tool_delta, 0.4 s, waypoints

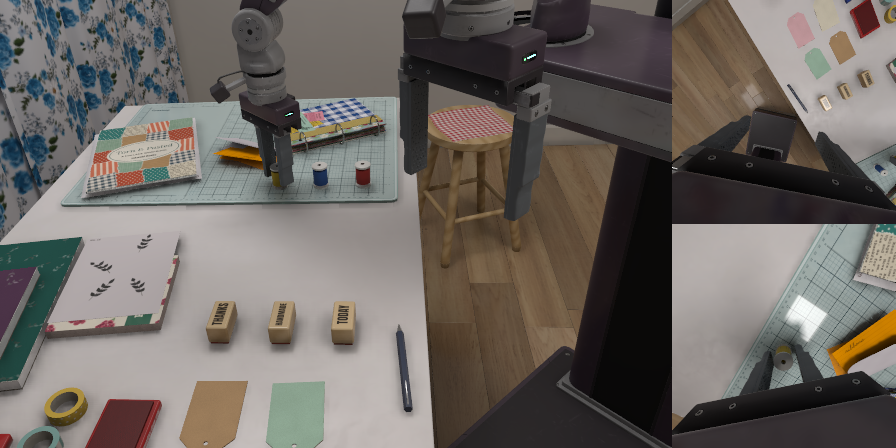R -136 520 956, 1 100 0, -65 0 76, 38. L 101 290 500, 0 100 0, -65 0 76, 110. Camera 554, -4 55 83, 100 6 0

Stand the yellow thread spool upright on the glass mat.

R500500493500500500520 L500500500500500500500
